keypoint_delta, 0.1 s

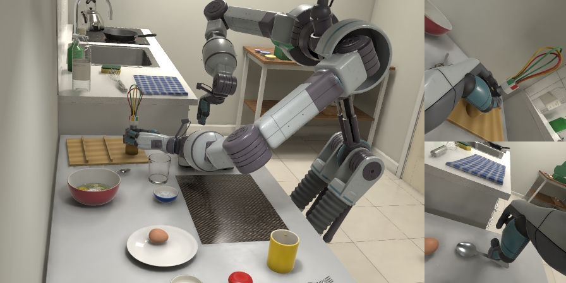R 20 717 1997, -23 97 -2, -12 -1 99, 18, tips 24 32 133, 25 85 135, 9 54 93. L -238 705 1772, -63 8 77, 77 0 64, 17, tips 22 -39 153, 30 -76 154, 6 -77 154. Base. Camera 808, 4 37 93, 99 -11 0

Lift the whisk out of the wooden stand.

R500500500501500496500500505t500499500i500500500m500500500 L500500500488500490511500509t502476492i499516494m500509497 B500500500
